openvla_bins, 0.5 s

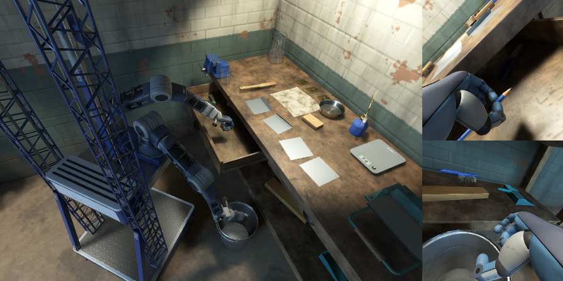R 181 459 1531, 20 24 95, 95 19 -25, 29, tips 13 10 91, 13 68 92, 5 36 62, -8 34 55. L 105 -63 1493, 17 77 62, -93 33 -16, 0, tips 15 -29 90, 16 -43 91, 5 -37 56, -8 -35 49. Camera 1822, 1 -69 -72

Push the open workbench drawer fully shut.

120 117 121 124 134 119 54 129 136 128 129 120 128 128 128 128 128 128 128 127 116 128 122 130 119 0 128 128 128 128 128 128 128 128 128 128 128 128
